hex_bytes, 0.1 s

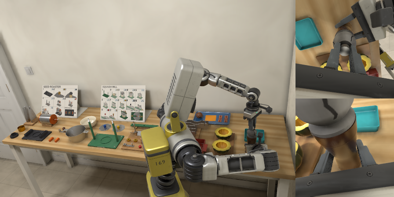R 463 1010 1200, 7 43 90, 100 0 -8, 47. L 463 878 1195, 0 100 0, -76 0 -64, 20. Base. Camera 1080, -7 45 89, 99 16 0

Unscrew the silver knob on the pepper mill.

800800800800800800A968008008007FA8047F9B16800800800
